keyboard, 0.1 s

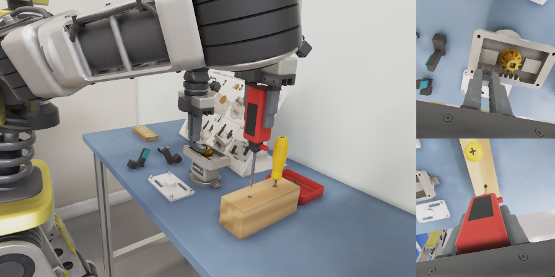R 109 155 548, 1 100 2, 60 0 -80, 42. L -24 279 769, 0 100 0, 59 0 -80, 11. Base. Camera 1256, 2 35 94, 100 -6 0

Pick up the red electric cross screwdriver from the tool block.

R> x10 L> f3 x11
